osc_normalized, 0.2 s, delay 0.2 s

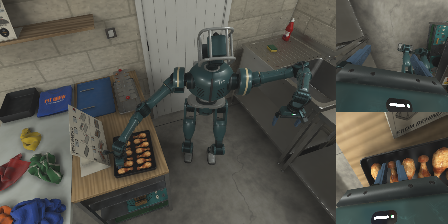R 558 -567 849, 6 -19 -98, -95 -31 1, 26. L 351 411 1099, 0 0 -100, 0 -100 0, 110. Base. Camera 1118 -125 1998, -67 -12 -73, -11 99 -6

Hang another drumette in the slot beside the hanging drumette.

[0.000, -0.001, -0.004, 0.000, 0.000, 0.000, 0.54, 0.000, 0.000, 0.000, 0.000, 0.000, 0.000, -1.00, 0.000, 0.000, 0.000]
